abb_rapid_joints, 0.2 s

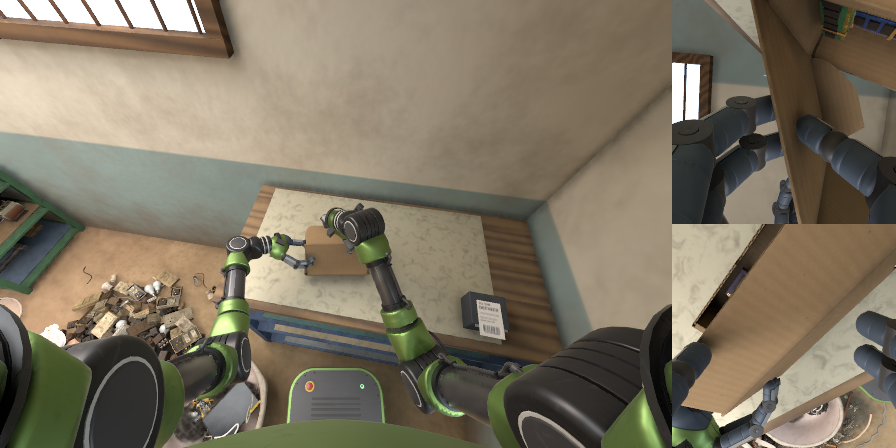R joints -24 4 114 12 -69 155, 529 -8 1114, 22 2 -98, -67 -72 -16, 92, tips 0 -56 145, 12 53 147, -12 53 147. L joints 12 8 69 77 -74 157, 498 87 1012, -27 -90 -34, 96 -29 0, 1, tips 0 16 143, 12 -7 147, -12 1 143. Torso joints 826. Base. Head 0 56. Camera 106 1 1819, 56 0 -83, 0 -100 0
T_ROB_R: MoveAbsJ [-24.2,3.8,113.8,11.9,-68.8,155.1], vmax, fine, tool0;
T_ROB_R: g_MoveTo 91.6;
T_ROB_R: Set_thumb [0.0,-56.1,145.2];
T_ROB_R: Set_index [11.5,52.5,146.8];
T_ROB_R: Set_middle [-11.5,52.8,146.7];
T_ROB_L: MoveAbsJ [12.0,8.2,69.2,77.4,-74.2,157.5], vmax, fine, tool0;
T_ROB_L: g_MoveTo 1.4;
T_ROB_L: Set_thumb [0.0,15.6,143.0];
T_ROB_L: Set_index [11.5,-7.1,146.5];
T_ROB_L: Set_middle [-11.5,1.2,143.1];
Set_torso [825.8];
Set_base [0.0,0.0,0.0];
Set_head [0.0,56.1];

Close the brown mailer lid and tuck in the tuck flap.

T_ROB_R: MoveAbsJ [-26.9,-3.0,112.6,7.5,-53.8,153.0], vmax, fine, tool0;
T_ROB_R: g_MoveTo 88.5;
T_ROB_R: Set_thumb [0.0,-52.5,145.9];
T_ROB_R: Set_index [11.5,52.5,146.7];
T_ROB_R: Set_middle [-11.5,52.1,146.5];
T_ROB_L: MoveAbsJ [12.0,8.2,69.0,77.9,-74.3,156.5], vmax, fine, tool0;
T_ROB_L: g_MoveTo 0.0;
T_ROB_L: Set_thumb [0.0,-5.4,133.0];
T_ROB_L: Set_index [11.5,15.4,134.5];
T_ROB_L: Set_middle [-11.5,11.2,137.1];
Set_base [-0.1,-0.1,0.0];
Set_head [0.1,56.0];
